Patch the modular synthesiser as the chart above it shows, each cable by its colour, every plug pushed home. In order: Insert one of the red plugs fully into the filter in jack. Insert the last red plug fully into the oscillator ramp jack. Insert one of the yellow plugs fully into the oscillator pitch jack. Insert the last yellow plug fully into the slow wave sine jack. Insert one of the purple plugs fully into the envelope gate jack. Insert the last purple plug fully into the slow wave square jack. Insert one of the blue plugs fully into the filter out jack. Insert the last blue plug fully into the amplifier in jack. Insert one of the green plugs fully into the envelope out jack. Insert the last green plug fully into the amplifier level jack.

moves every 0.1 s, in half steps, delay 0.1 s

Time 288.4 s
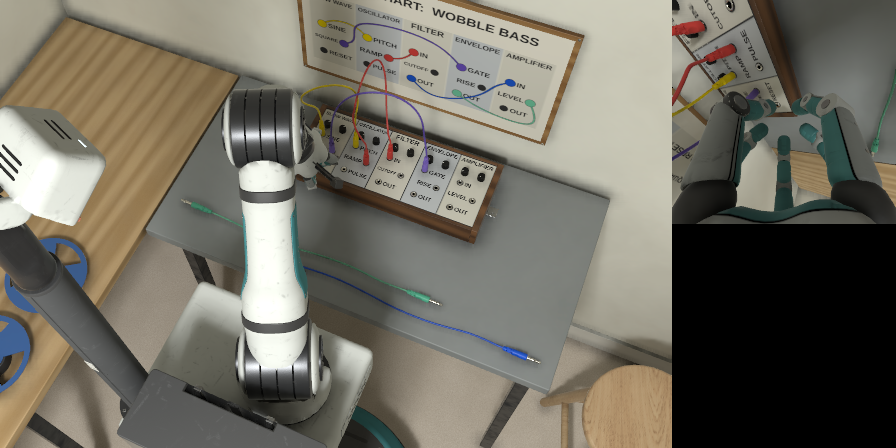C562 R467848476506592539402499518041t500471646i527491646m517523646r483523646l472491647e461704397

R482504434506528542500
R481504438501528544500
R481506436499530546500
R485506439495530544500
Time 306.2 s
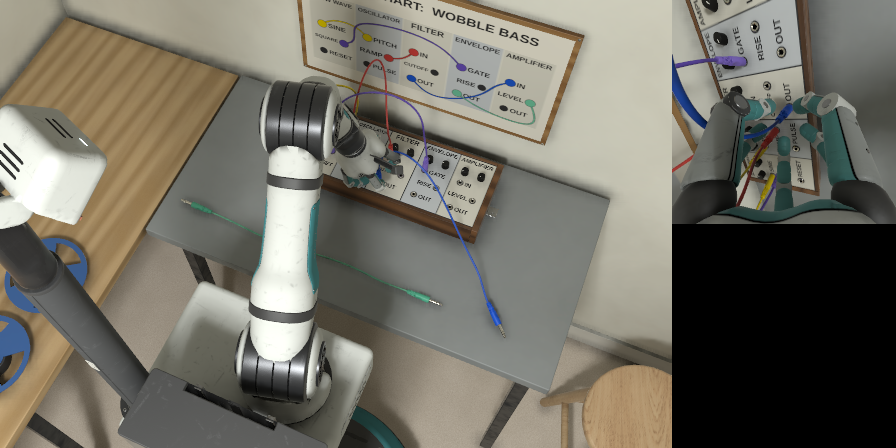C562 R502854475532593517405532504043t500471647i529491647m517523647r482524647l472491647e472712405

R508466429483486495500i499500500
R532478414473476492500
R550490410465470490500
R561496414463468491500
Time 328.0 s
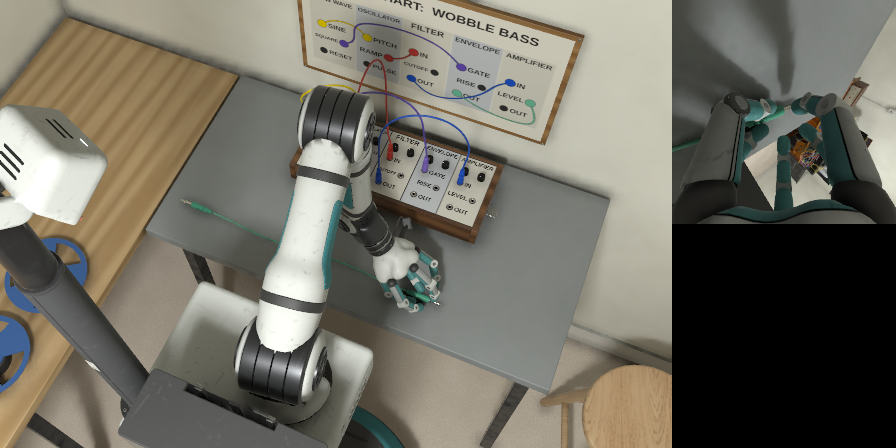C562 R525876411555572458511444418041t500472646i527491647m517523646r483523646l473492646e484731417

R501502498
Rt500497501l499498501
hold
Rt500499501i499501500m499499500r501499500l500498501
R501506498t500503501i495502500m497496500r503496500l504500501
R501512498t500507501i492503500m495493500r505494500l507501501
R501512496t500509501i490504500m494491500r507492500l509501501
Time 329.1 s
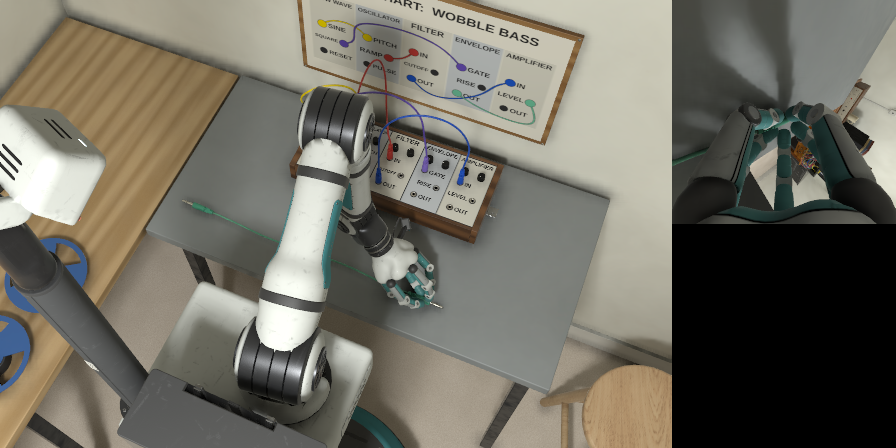C562 R525878412555572459512444418014t500486646i515495647m509512647r491513647l482501647e484733418

Rt500507497i490503494m494492494r506491494l515497493
Rt500513492i481506487m488484487r511483487l525499486
Rt500517489i475508482m485479483r514479483l531500481
Rt500514491i481507486m488484487r511484487l527498484
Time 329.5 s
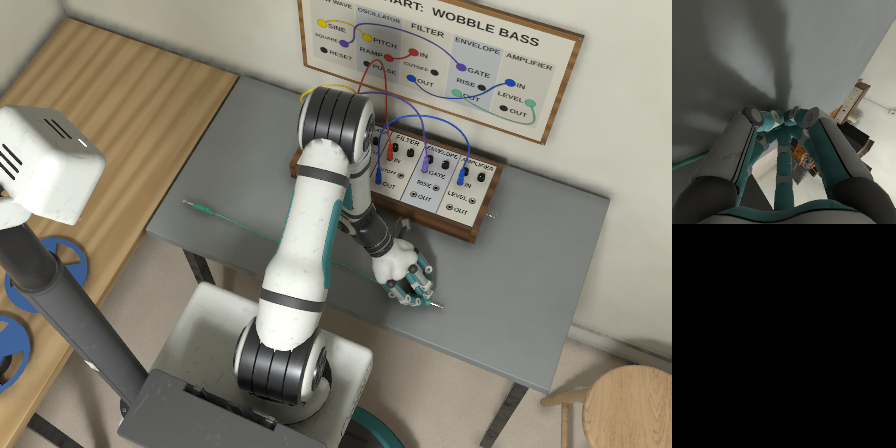C562 R525879412555572459512444418005t500489646i509496645m506508645r494508645l483504647e484733418

R502502492t500515491i481507486m488484487r512483486l528498484
R502494492i480507485m488484486r512482485l529499483
R502482492t500516490i479508484m487483485r513482484l530499482
R503466497
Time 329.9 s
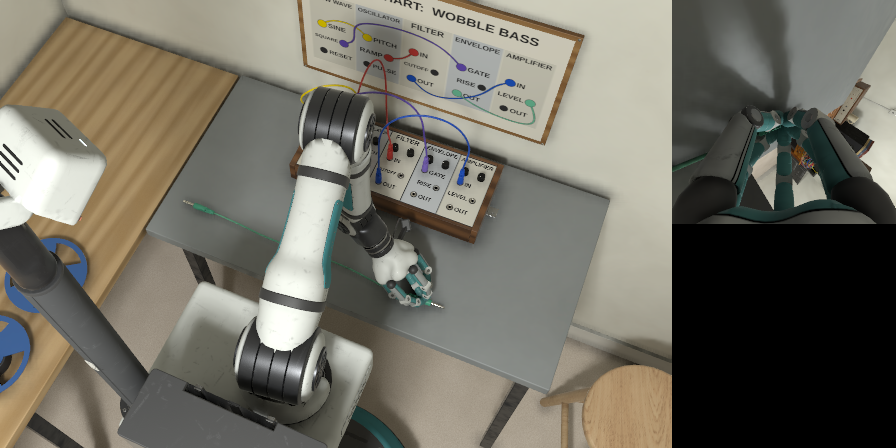C562 R525879411555572459512444418003t500488646i508496645m505506644r495508645l484504647e484733418

R501454498
R501446498
R501444498
R501452498
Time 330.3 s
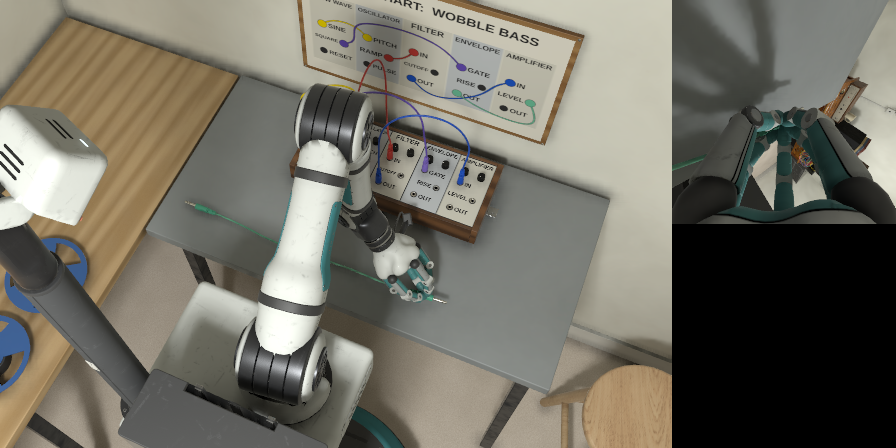C562 R525870411555572459512444418003t500488646i507496645m505506644r495508645l484504647e483725413

R501466496
hold
R501494498
R501498498
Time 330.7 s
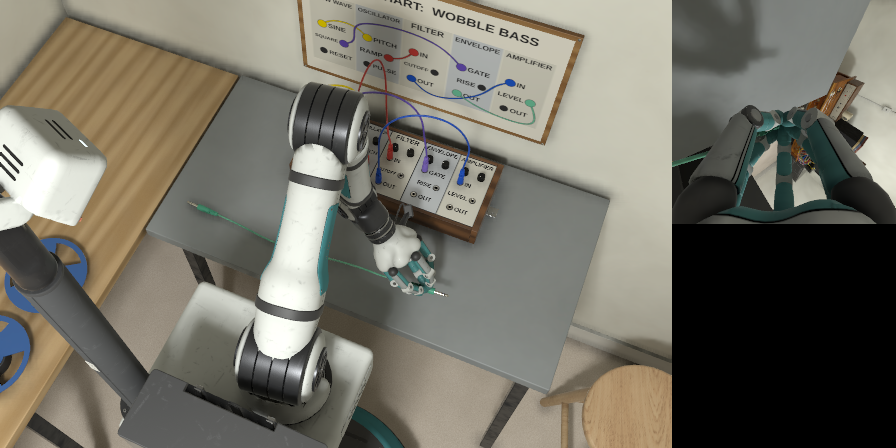C562 R525862411555572459512444418003t500488646i507496645m505506644r495508645l484504647e482719409

hold
hold
R502492501508504502500
R501482504518508503500
R502470509529512507500
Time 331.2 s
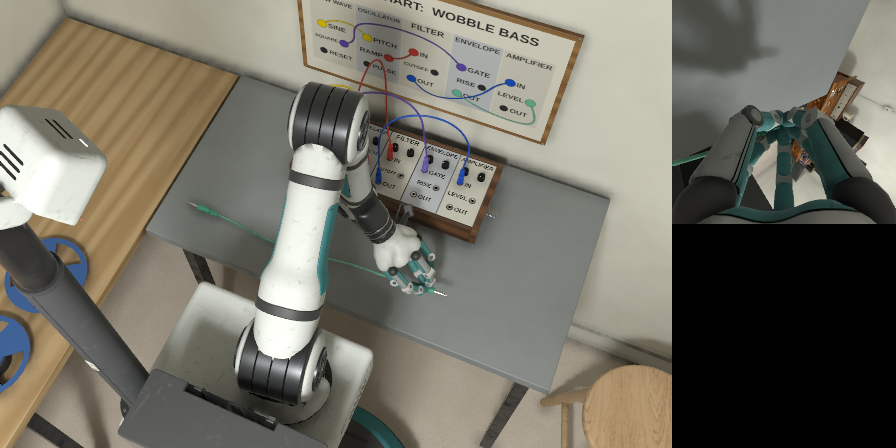C562 R525862411555573459511446417003t500488646i507496645m505506644r495508645l484504647e482718408

R500462515539516509500
R503460520543520509500
R501464525545522509500t500517489l529498483
R501470532545520511500
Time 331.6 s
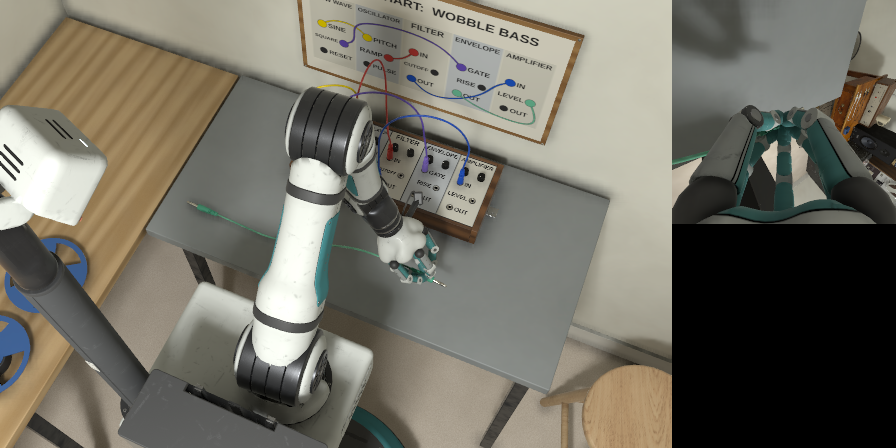C562 R525855415546585475503470405003t500488646i507496645m505506644r495508645l484504647e482707396

R502474536544520513500
R502478542544520515500
R501482544542520514500
R501484544541520516500
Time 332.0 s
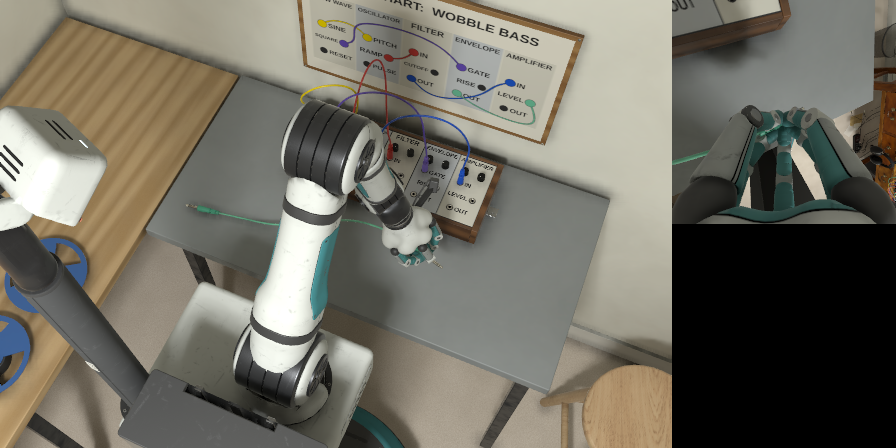C562 R525850424536593498489502401003t500488646i507496645m505506644r495508645l484504647e482700385

R501484546542520519500
R500486548542520521500
R502488551542520521500
R504490551539520522500
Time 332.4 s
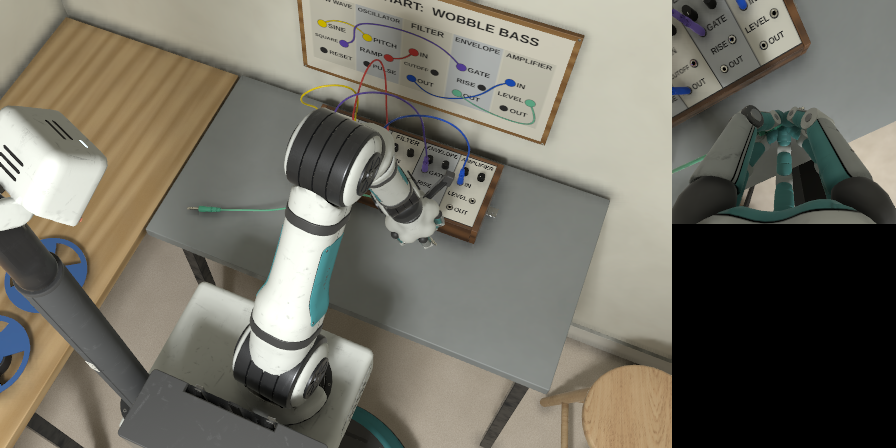C562 R524847435525594522472529409003t500488646i507496645m505506644r495507645l484504647e484698381

R502492551538518526500
R501494552537518530500
R502496557540518533500
R503502561542520535500
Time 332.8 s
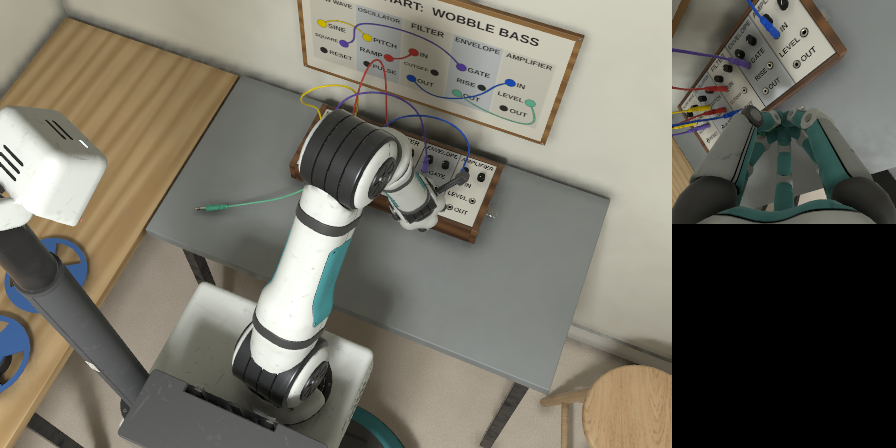C562 R524846448513588546452546425003t500488646i507496645m505506644r495507645l484504647e489700381

R503512559539518539500
R502522551533516535500
R502528534524512530500
R503524518517508522500
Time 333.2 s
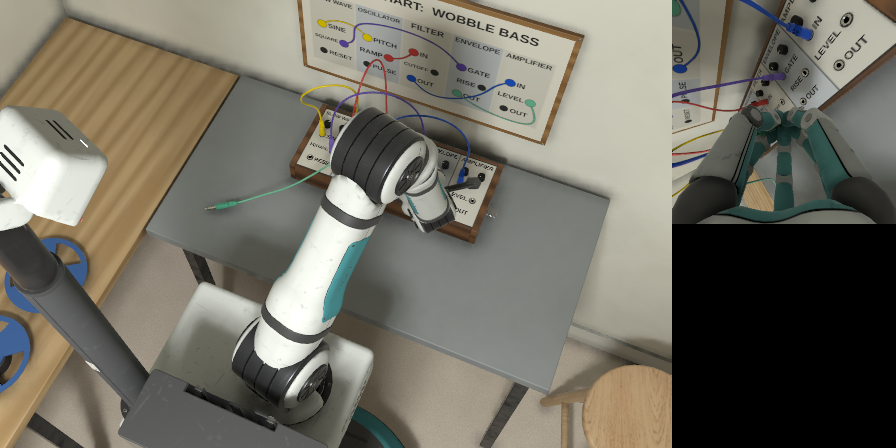C562 R524848462499574567430547446003t500488646i507496645m505506644r495507644l484504647e499708388

R500514506509504513500
R499506502505502506500t501518489l529497482
hold
hold
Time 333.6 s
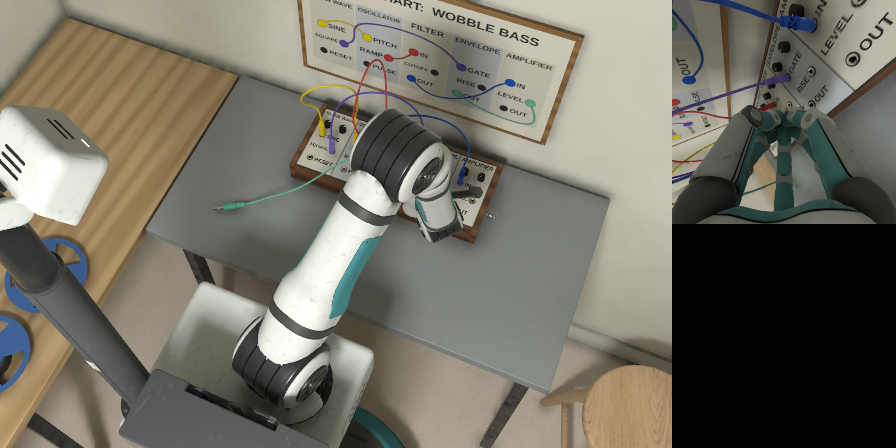C562 R524852465493568573423543453003t500488646i507496645m505506644r495507644l484504647e504714391

hold
hold
hold
hold
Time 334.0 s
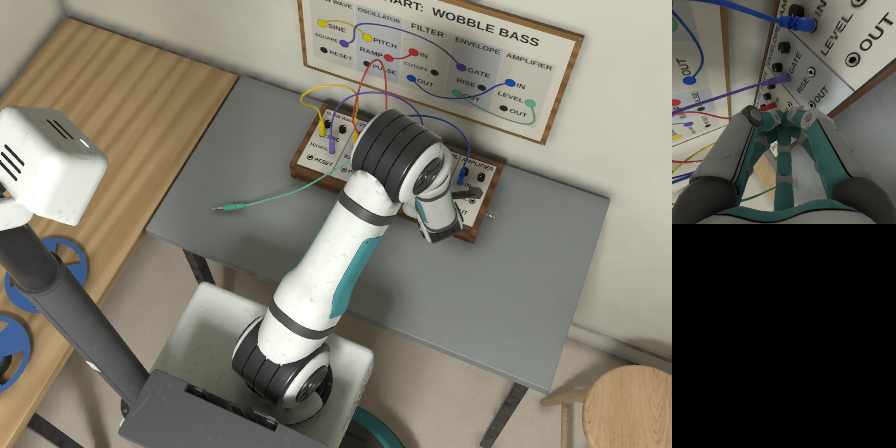C562 R525852465494568573423543453003t500488646i507496645m505506644r495507644l484504647e504714391

hold
hold
hold
hold
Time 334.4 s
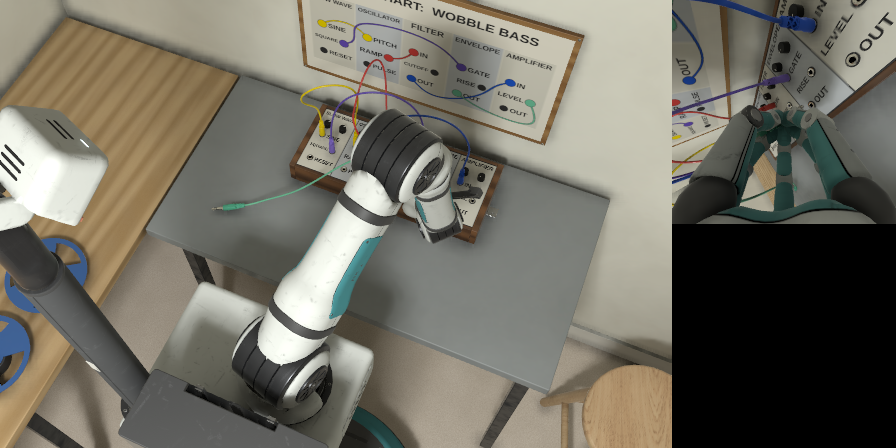C562 R525852465494568573423543453003t500488646i507496645m505506644r495507644l484504647e504714391

hold
Rt501518488l529496482
hold
hold
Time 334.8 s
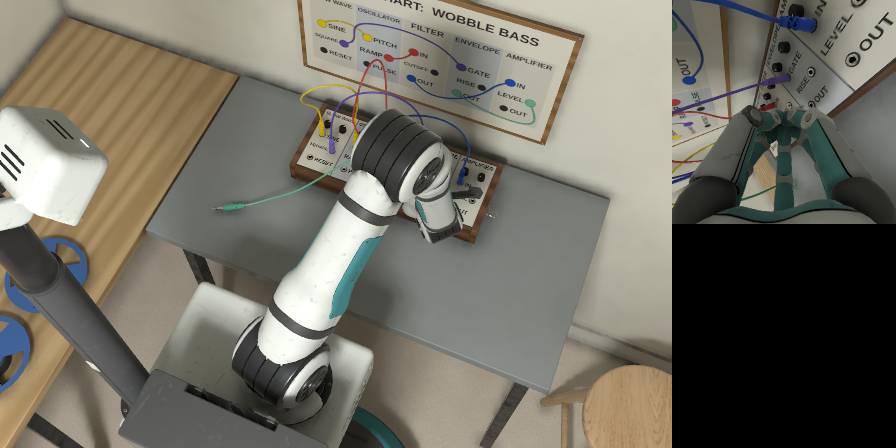C562 R524852465494568573423543453003t500488646i507496645m505506644r495507644l484504647e504714391

hold
hold
hold
hold
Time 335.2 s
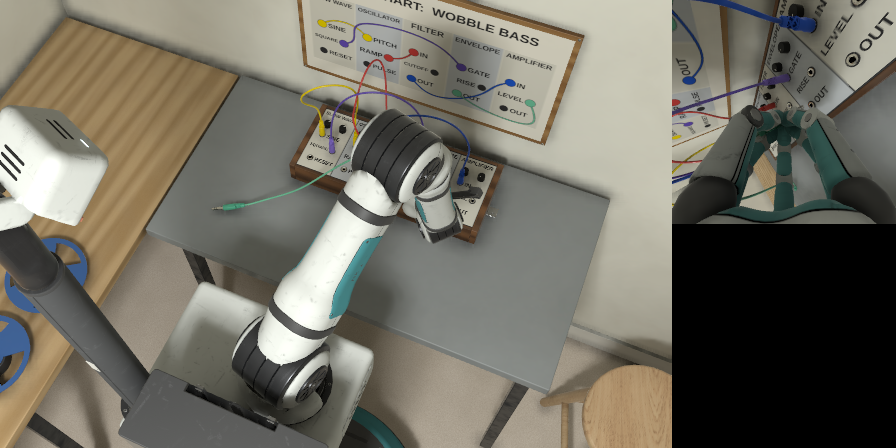C562 R525852465494568573423543453003t500488646i507496645m505506644r495507644l484504647e504714391

hold
hold
hold
hold
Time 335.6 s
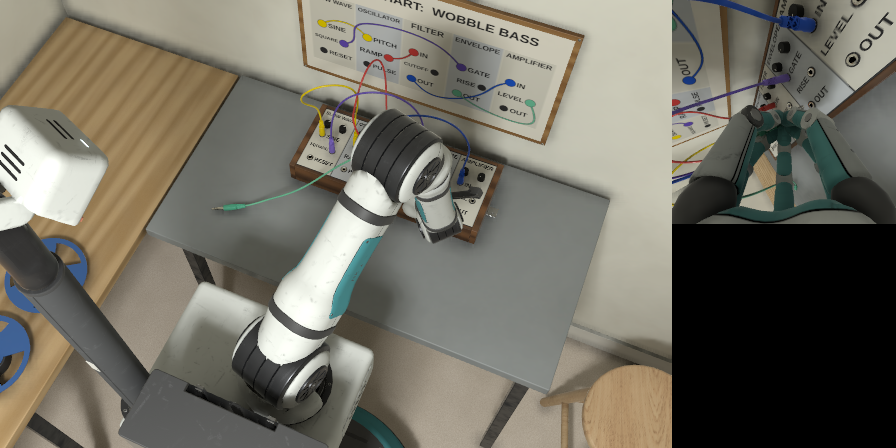C562 R525852465494568573423543453003t500488646i507496645m505506644r495507644l484504647e504714391

hold
hold
hold
Rt501518488l529495483
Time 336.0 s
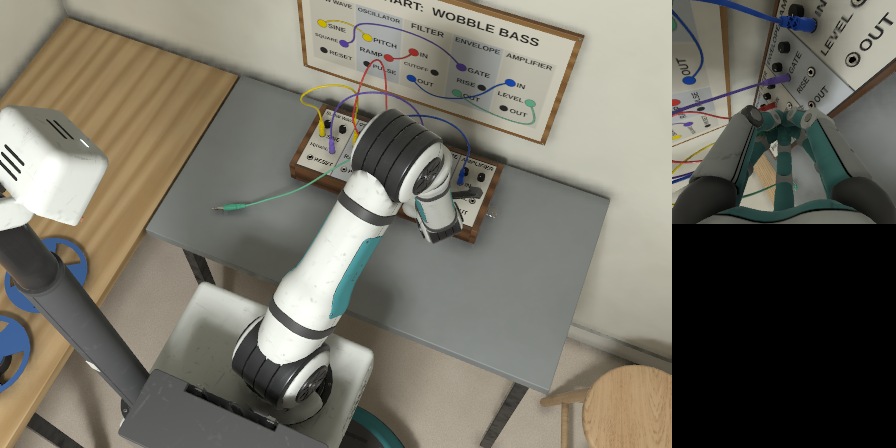C562 R525852465494568573423543453003t500488646i507496645m505506644r495507644l484504647e504714391

Rt501518488
Rt501518488
Rt501518488
Rt501518488
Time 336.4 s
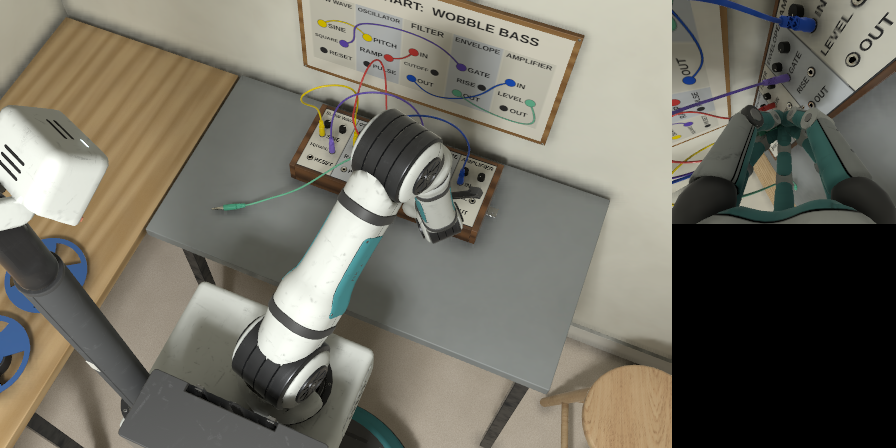C562 R525852465494568573423543453003t500488646i507496645m505506644r495507644l484504647e504714391

Rt501518488
Rt501518488
Rt501518488
R499504498499502502500t501518488
R499508498499504504500t501518488
R501510498499506504500t501518488
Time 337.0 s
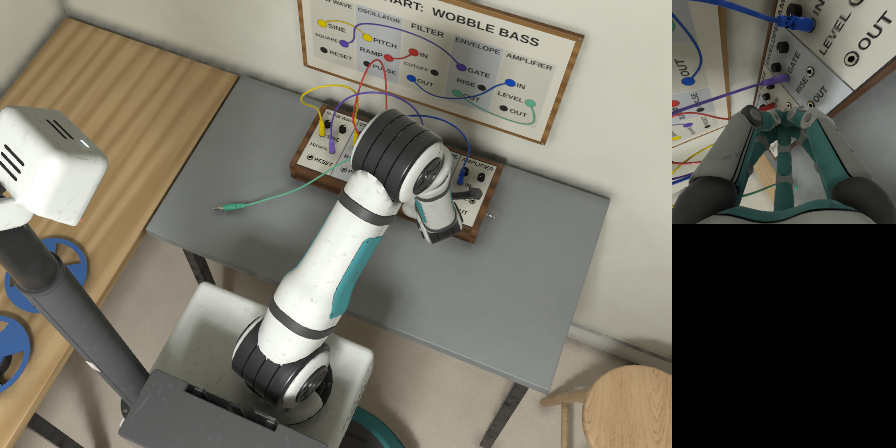C562 R524853465494568573422542454003t500488646i507495645m505506644r495507644l484504647e504714392

R501510496501504504500t502518488
R499508496501504504500t502518488
R499508498t502518488
R496508501t502518488
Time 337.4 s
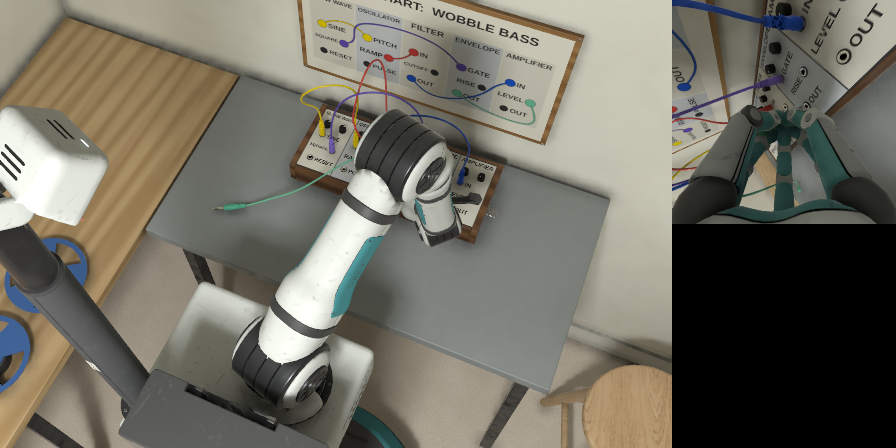C562 R524855465494568573419540456003t500488646i507495645m505506644r495507644l484504647e505716393

R495508503t502519488
R498508501t502519488
R501506498t502518488
R501506496t502518488l529494483
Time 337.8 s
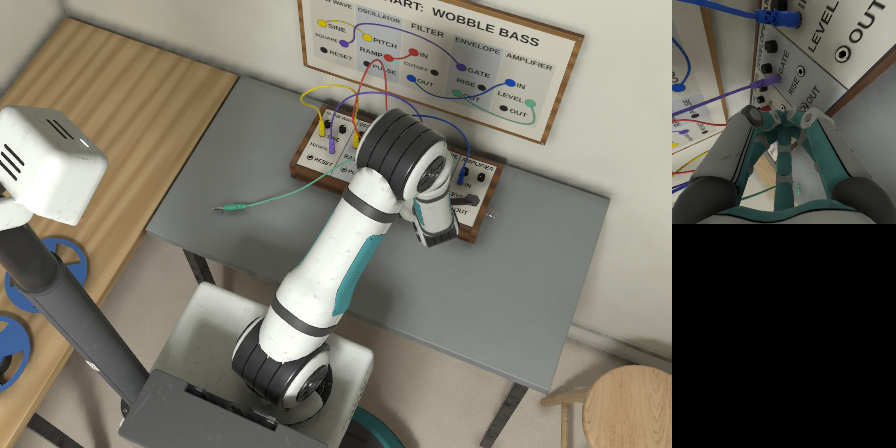C562 R524857465494568573419540456003t500488646i507495645m505506644r495507644l484504647e506718394

R501508496t502519488
R501510498t502514491i485507489m490489490r509488490l522494488
R501508498t502514492i486507490m491490491r508489491l521493490
R501508498t502514492
